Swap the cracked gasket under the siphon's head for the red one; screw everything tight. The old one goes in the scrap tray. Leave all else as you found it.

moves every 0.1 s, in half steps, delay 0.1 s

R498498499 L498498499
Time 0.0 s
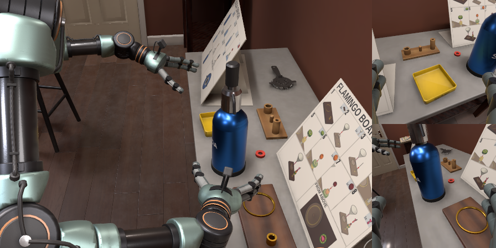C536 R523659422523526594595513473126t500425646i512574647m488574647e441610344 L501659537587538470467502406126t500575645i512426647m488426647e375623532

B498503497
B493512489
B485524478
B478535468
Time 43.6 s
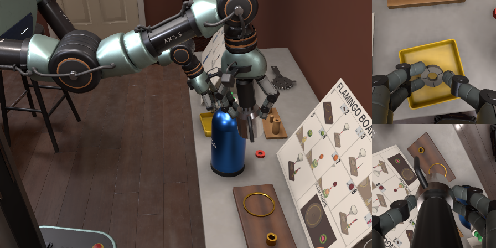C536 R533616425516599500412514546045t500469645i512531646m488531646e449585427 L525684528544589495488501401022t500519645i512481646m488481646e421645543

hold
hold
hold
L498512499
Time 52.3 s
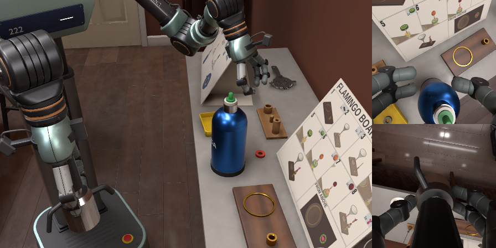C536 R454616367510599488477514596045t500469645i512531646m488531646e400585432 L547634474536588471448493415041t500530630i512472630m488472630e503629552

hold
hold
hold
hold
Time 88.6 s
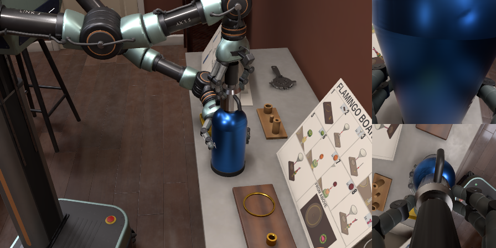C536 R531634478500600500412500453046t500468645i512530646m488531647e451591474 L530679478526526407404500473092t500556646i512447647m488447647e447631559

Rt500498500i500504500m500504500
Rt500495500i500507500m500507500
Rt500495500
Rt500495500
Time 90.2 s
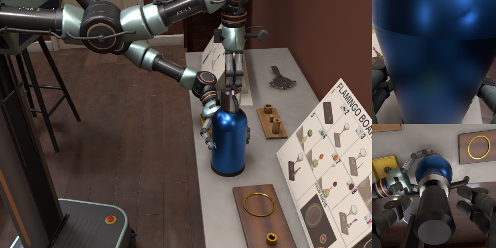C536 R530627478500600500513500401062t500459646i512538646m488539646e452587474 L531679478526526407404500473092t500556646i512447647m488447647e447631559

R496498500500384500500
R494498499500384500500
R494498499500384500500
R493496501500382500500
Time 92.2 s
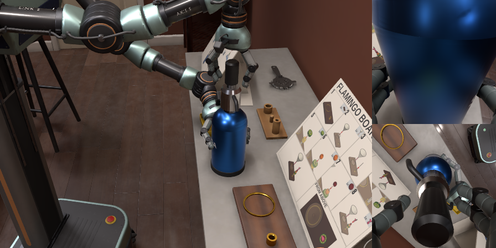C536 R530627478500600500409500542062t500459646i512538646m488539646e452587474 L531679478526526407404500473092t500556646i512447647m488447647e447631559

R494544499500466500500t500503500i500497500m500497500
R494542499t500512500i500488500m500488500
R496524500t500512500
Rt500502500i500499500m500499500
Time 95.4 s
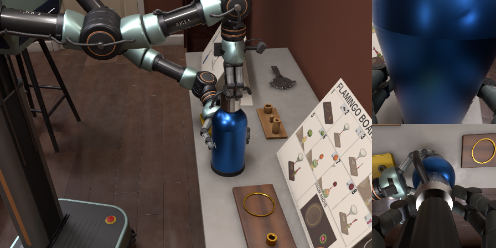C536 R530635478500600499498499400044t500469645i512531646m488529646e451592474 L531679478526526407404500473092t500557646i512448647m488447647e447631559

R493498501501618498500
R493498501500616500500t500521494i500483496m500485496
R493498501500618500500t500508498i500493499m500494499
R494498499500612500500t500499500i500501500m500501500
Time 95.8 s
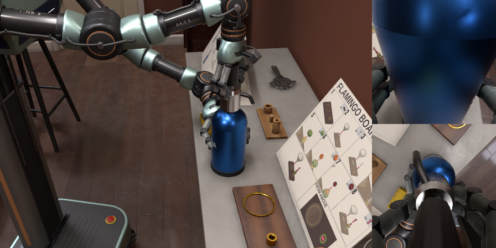C536 R530635478500600499424500435045t500468645i512531646m488529646e451592474 L531679478526526407404500473092t500557646i512448647m488447647e447631559

R493498501500574500500t500499500i500502500m500502500
R493498501501532498500t500498500i500504500m500504500
Rt500498500i500505500m500505500
R494496499500500500500t500494500i500506500m500507500
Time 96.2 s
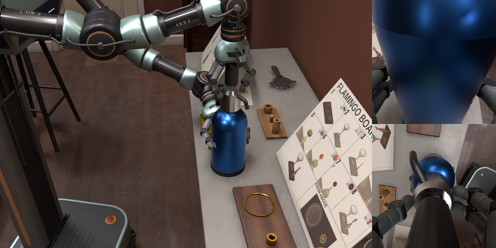C536 R530635478500600500404500474051t500464645i512533646m488532646e451592474 L531679478526526407404500473092t500557646i512448647m488447647e447631559

Rt500494500i500505500m500506500
R496496500t500496500
Rt500499500
R496494500t500501500
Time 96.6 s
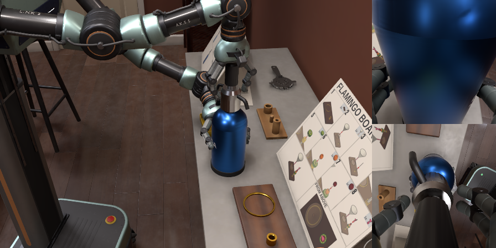C536 R530635478500600500404500473062t500459645i512538646m488538646e451592474 L531679478526526407404500473092t500557646i512448647m488447647e447631559

R496470500
R496444500500496500500
R494448499500460500500
R493476501500416500500
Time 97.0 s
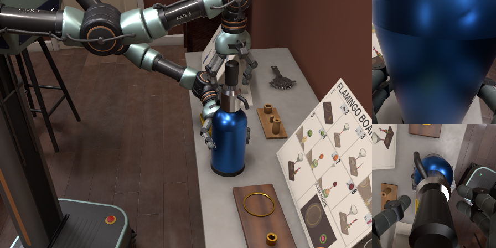C536 R530629478500600500404500471062t500460645i512538646m488538646e452589474 L531679478526526407404500473092t500556646i512448647m488447647e447631559

R493494501500390500500
R495498502500386500500
R495498502500386500500
R495498502500386500500
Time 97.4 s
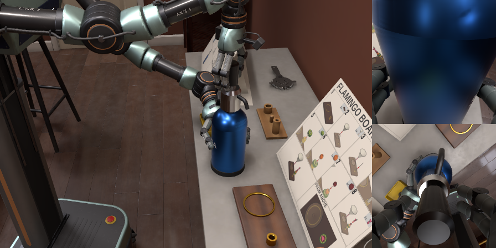C536 R530627478500600500442500418062t500460645i512538646m488538646e452588474 L531679478526526407404500473092t500556646i512448647m488447647e447631559

R494498499500386500500
R494498499500388500500
R494498499502386501500
R495498502502384501500
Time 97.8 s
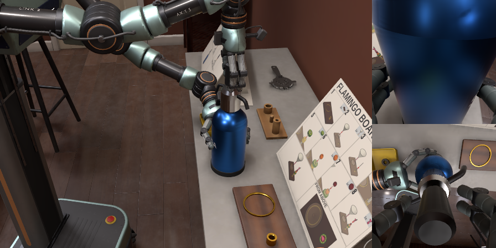C536 R530627478500600500529500404062t500460645i512538646m488538646e452588474 L531679478526526407404500473092t500556646i512448647m488447647e447631559

R496496500501388498500
R493496501501386498500
R493498501500384500500
R495498502500386500500
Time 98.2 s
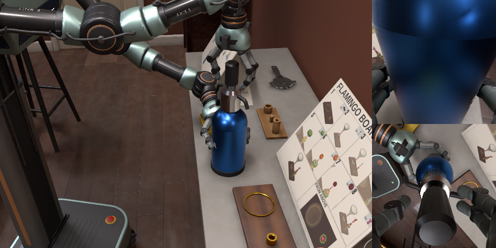C536 R530627478500600500589500454062t500460645i512538646m488538646e452588474 L531679478526526407404500473092t500556646i512448647m488447647e447631559

R496496500500386500500
R494498499500386500500
R494498499500386500500
R494498499500388500500
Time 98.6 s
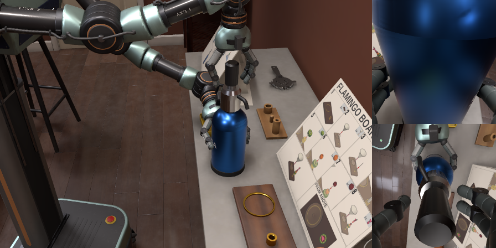C536 R530627478500600500594500533062t500460645i512538646m488538646e452587474 L531679478526526407404500473092t500556646i512448647m488447647e447631559

R496496500500384500500
R495500502500390500500
R493522501500428500500
R493546501500470500500t500503500i500497500m500497500
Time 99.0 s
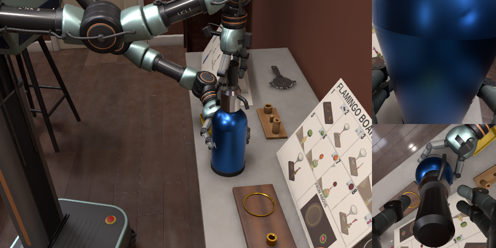C536 R530628478500600500544500590062t500460645i512538646m488538646e452587474 L531679478526526407404500473092t500556646i512448647m488447647e447631559

R494542499t500512500i500488500m500488500
R496522500t500512500
Rt500502500i500499500m500499500
Rt500508498i500496499m500495499
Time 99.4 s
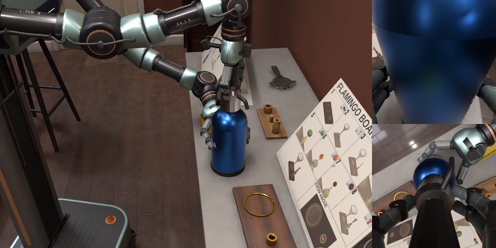C536 R530635478499600500538500592047t500467646i512531647m488531646e452591474 L531679478526526407404500473092t500556646i512447647m488447647e447631559

Rt500518494i500489497m500488497
Rt500525491i500482495m500481495
R495498502501504498500
R495498502501536498500t500526492i500481495m500479495
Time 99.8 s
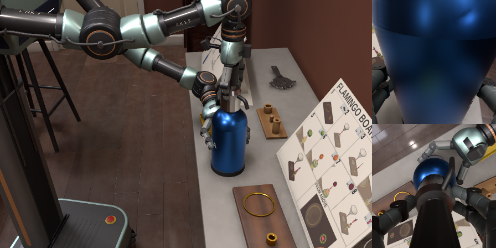C536 R530635478499600500539500592045t500468645i512530646m488531646e451591474 L531679478526526407404500473092t500556646i512447647m488447647e447631559

R495498502500576500500
R495498502500600500500
R496498500498606499500
R496498500498604499500
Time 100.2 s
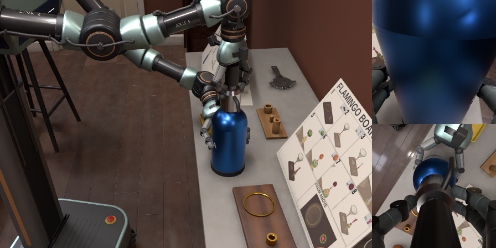C536 R530635478500600500580500560044t500469645i512530646m488531646e451592474 L531679478526526407404500473092t500556646i512447647m488447647e447631559

R496498500500604500500
R494498499500604500500
R494498499500606500500
R494498499500606500500
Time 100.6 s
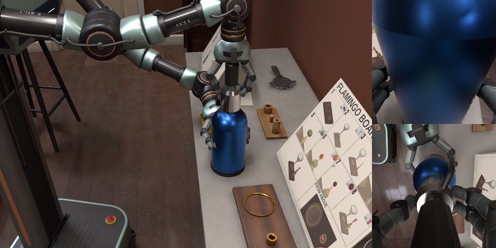C536 R530636478500600500600500499044t500469645i512530646m488531646e451592474 L531679478526526407404500473092t500556646i512448647m488447647e447631559

R494498499500604500500
R492498498500604500500
R492498498500604500500
R492498498500604500500
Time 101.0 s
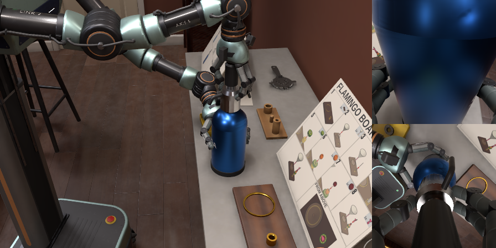C536 R530636478500600500572500431044t500469645i512530646m488531646e451592474 L531679478526526407404500473092t500557646i512448647m488447647e447631559

R492498498500604500500
R492498498500604500500
R492498498502606501500
R491498500502606501500
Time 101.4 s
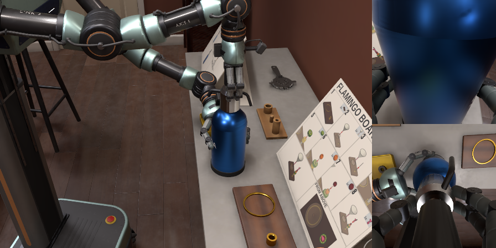C536 R531636478500600500499500400044t500469645i512530646m488531646e451592474 L530679478526526407404500473092t500557646i512448647m488447647e447631559

R491498500500606500500
R491498500500598500500
R493498501500588500500
R493498501500580500500
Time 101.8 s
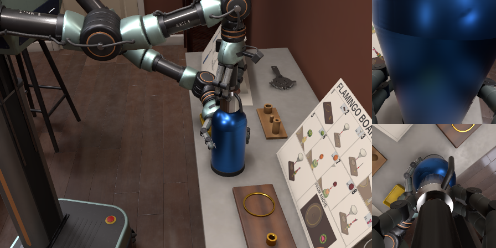C536 R530636478500600500434500425044t500469645i512530646m488531646e451592474 L530679478526526407404500473092t500557646i512448647m488447647e447631559

R492498503500570500500
R492498503502562501500
R492498503502552501500
R491498504500534500500i500484496m500478494
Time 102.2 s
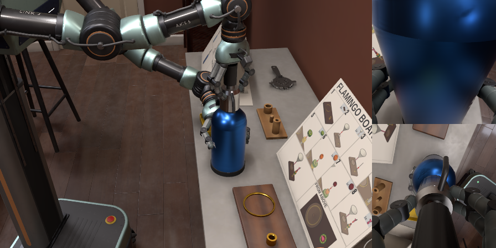C536 R530636477500600500407500463043t500469645i512527645m488531646e451592474 L530679478525526407403500474092t500557645i512448647m488447647e447631559

hold
Ri500487497
hold
Rt500520494i500491497m500481495
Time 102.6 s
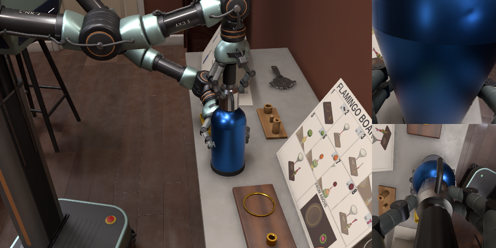C536 R530636477500600499404500473042t500469645i512525645m488532646e451592474 L530679479525526407403500474092t500557645i512448647m488448647e447631559

Rt500508498i500496499m500493499
Rt500499500i500501500m500501500
Rt500498500i500502500m500502500
Rt500498500i500503500m500503500
Rt500497500i500504500m500504500
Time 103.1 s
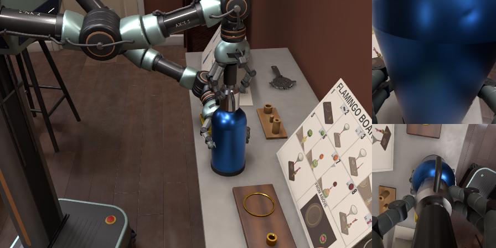C536 R530636477500600499404500473047t500466645i512527646m488533646e451592474 L530679479526526407404500473092t500557645i512448647m488448647e447631559

Rt500494500i500511500m500505500
R494496504t500494500i500512500
Rt500497500
Ri500503500
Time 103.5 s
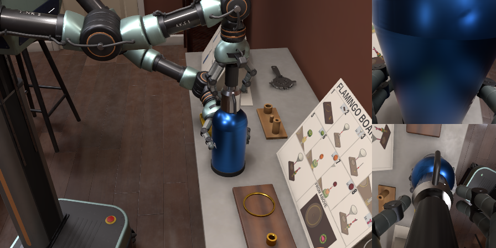C536 R530636478500600500404500473062t500459645i512538646m488538646e451592474 L531679478526526407404500473092t500557645i512448647m488447647e447631559

R494498499500496500500i500499501
R493498501500470500500
R495496502500440500500
R495496502500446500500
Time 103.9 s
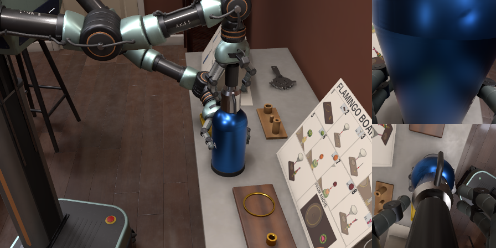C536 R530636478500600500408500460062t500459645i512539647m488539646e451592474 L531679478526526407404500473092t500557645i512448647m488447647e447631559

hold
hold
Rt500503500i500497500m500497500
Rt500512500i500488500m500488500
Ri500488500
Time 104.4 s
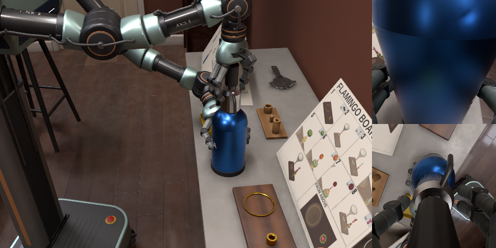C536 R530636478500600500417499445062t500459645i512539647m488539646e451591474 L531679478526526407404500473092t500557645i512448647m488447647e447631559

Rt500504500i500498500m500498500
Rt500505499i500499499m500499499
Rt500515496i500491497m500492498
Rt500524492i500482495m500483495
Rt500524493
Rt500527492i500480495m500481495
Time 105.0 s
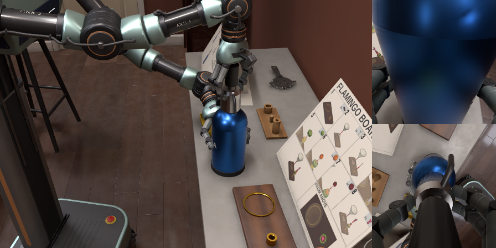C536 R530636478500600500417500445045t500468645i512530646m488530646e451591474 L531679478526526407404500473092t500557645i512448647m488447647e447631559

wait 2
R492496498500528500500
R492496498500554500500
R493496501500544500500
R494496504501520498500 L496494503
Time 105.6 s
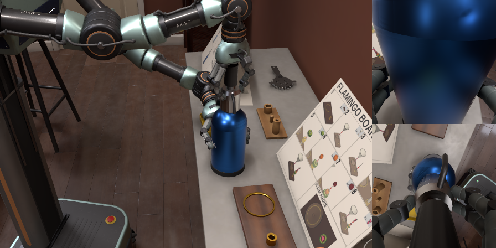C536 R530636477499600500407499464044t500468645i512528646m488530646e451591474 L530679478525526407404500474092t500557645i512448647m488447647e447631559

R494496504
Ri500483496m500479495
R494496504500504500500
hold
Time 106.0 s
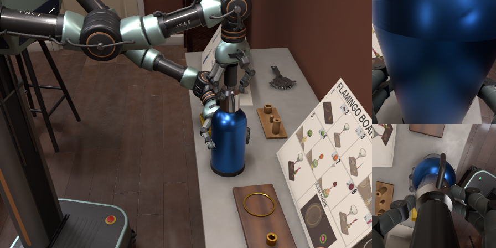C536 R530636477500600500406500466044t500468645i512528646m488531646e451592474 L530679478525526407403500474092t500557645i512448647m488447647e448631559

hold
Rt500520495i500487497m500484497 Lt500478500i500516500m500516500
Rt500507499i500495499m500494499 Lt500492500i500506500m500506500
Rt500499500i500501500m500501500 Lt500501500i500499500m500499500
Rt500498500i500502500m500502500 Lt500502500i500498500m500498500
Rt500498500i500503500m500503500 Lt500503500i500497500m500497500
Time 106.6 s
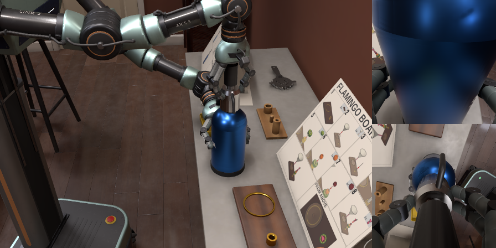C536 R530636478500600500406500467047t500467645i512529646m488531646e451591474 L531679478525526407403500474095t500559645i512447647m488447647e447631559

Rt500497500i500503500m500505500 Lt500503500i500496500m500496500
R495498502t500492500i500510500m500508500 Lt500508500i500491500m500491500
Rt500492500i500510500 Lt500505500i500492500
Rt500495500i500507500
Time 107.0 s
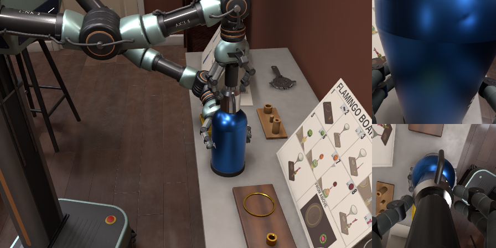C536 R530636478500600500405500468053t500463645i512533646m488535646e451592474 L531679478526526407404500473102t500562645i512444647m488443647e447631559

Rt500499500i500502500 Lt500499501
hold
Li500499500
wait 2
R496494500t500496500i500504500m500505500 L495496504t500503500i500497500m500496500
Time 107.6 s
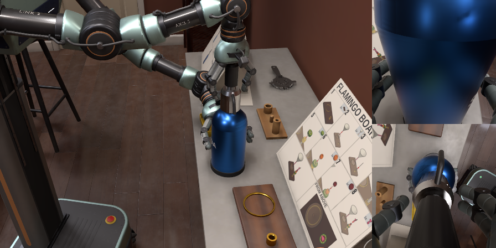C536 R530636478500600500405500468066t500458645i512541646m488540646e451592474 L531679478526526407404500473112t500565646i512436647m488437647e447631559

R496478500t500488500i500512500m500513500 L492490521
R496460500t500483500i500518500m500519500 L485482539
R496442500t500485500i500515500 L480478553
R496436495499498497500 L480476557
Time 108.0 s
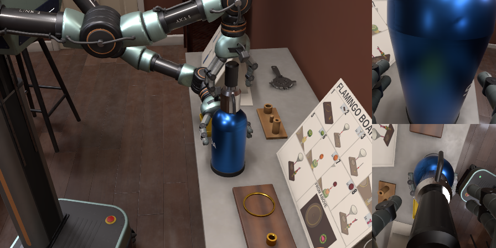C536 R530631478500600500405500468093t500444646i512554647m488555647e452590474 L529677483526526407404500473118t500568646i512433647m488433647e443635561

R506446470496494489500 L482478558
R519462440495488479500t500499500 L481478555
R520468429494486472500 L482478554
R511462434494486468500 L482478554
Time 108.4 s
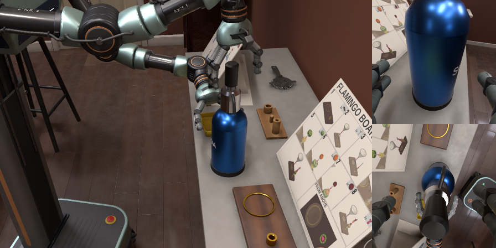C536 R533621470510599498408508462104t500439646i512560647m488560646e452588471 L525673495526526407404500473119t500569646i512433647m488433647e435642568

R500454442494486468500 L482478558
R493450452494486468500 L483478556
R490450457495488470500 L484480550
R489454461495490475500 L486484540
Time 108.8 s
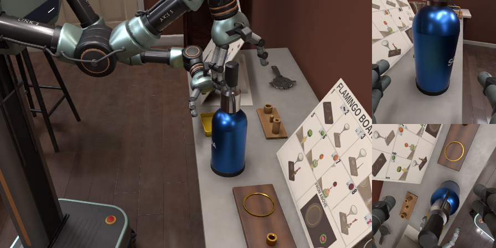C536 R535611459533594496416528453104t500439646i512560647m488560646e449599467 L522669507526526407404500473119t500569646i512433647m488433647e429645576

R488460467495492479500 L491490522
R489470477496492487500 L496494507
R493484487498496495500
hold
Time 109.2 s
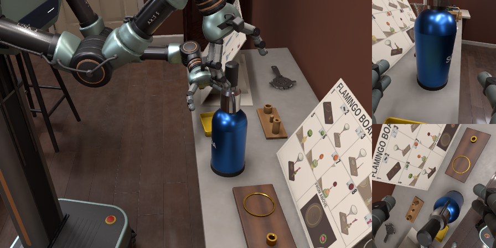C536 R533604452545589496423536447104t500439646i512560647m488560646e447604464 L521667511526526407404500473119t500569646i512433647m488433647e427646581

hold
hold
hold
hold
L498500499
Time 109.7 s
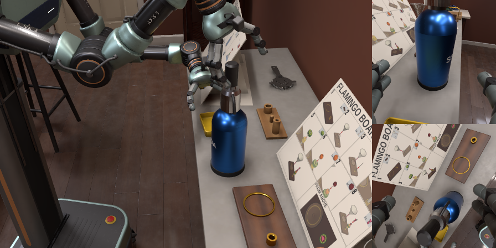C536 R533604452545589496423536447104t500439646i512560647m488560646e447604463 L521667511526526407404500473119t500569646i512433647m488433647e427646581

R499498502
hold
hold
hold
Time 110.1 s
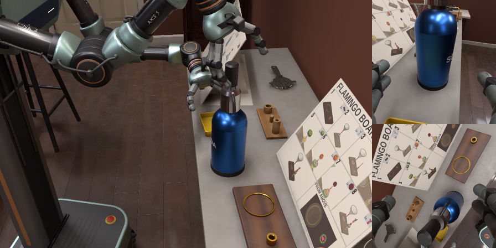C536 R533604452545589496423536447104t500439646i512560647m488560646e447604463 L521668511526526407404500473119t500569646i512433647m488433647e428646581

hold
hold
hold
hold
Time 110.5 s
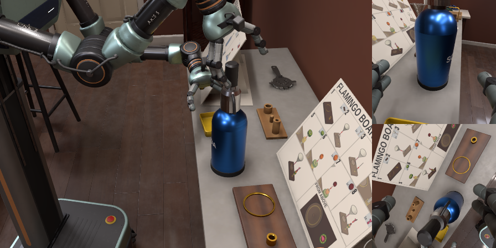C536 R533604452545589496423536447104t500439646i512560647m488560646e447604463 L521668511526526407404500473119t500569646i512433647m488433647e428646581

hold
hold
